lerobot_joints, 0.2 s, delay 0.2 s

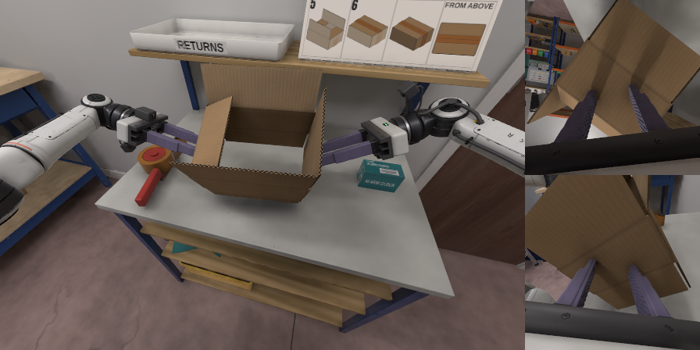R joints 74 49 -76 77 -35 67 -62, 527 -109 982, -4 92 -40, 95 -9 -30, 56. L joints 71 38 -67 41 146 -98 102, 550 187 980, -17 -95 -27, 95 -8 -31, 56. Torso joints 325. Base. Head 3 46. Camera 151 4 1295, 70 4 -72, 5 -100 0
{"right_j1.pos": 74.0, "right_j2.pos": 49.3, "right_j3.pos": -76.4, "right_j4.pos": 77.3, "right_j5.pos": -35.4, "right_j6.pos": 67.2, "right_j7.pos": -61.9, "right_grip.pos": 44, "left_j1.pos": 71.4, "left_j2.pos": 38.1, "left_j3.pos": -66.9, "left_j4.pos": 41.4, "left_j5.pos": 145.8, "left_j6.pos": -97.9, "left_j7.pos": 102.5, "left_grip.pos": 44, "t1.pos": 324.7, "forward.pos": 0.0, "left.pos": 0.0, "turn_left.pos": 0.0, "pan.pos": 2.9, "tilt.pos": 45.7}

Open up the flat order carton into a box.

{"right_j1.pos": 68.7, "right_j2.pos": 49.7, "right_j3.pos": -76.9, "right_j4.pos": 76.9, "right_j5.pos": -28.2, "right_j6.pos": 68.3, "right_j7.pos": -54.8, "right_grip.pos": 44, "left_j1.pos": 65.3, "left_j2.pos": 36.1, "left_j3.pos": -62.9, "left_j4.pos": 39.3, "left_j5.pos": 147.8, "left_j6.pos": -100.6, "left_j7.pos": 114.6, "left_grip.pos": 44, "t1.pos": 324.5, "forward.pos": 0.0, "left.pos": 0.0, "turn_left.pos": 0.0, "pan.pos": 2.9, "tilt.pos": 45.7}
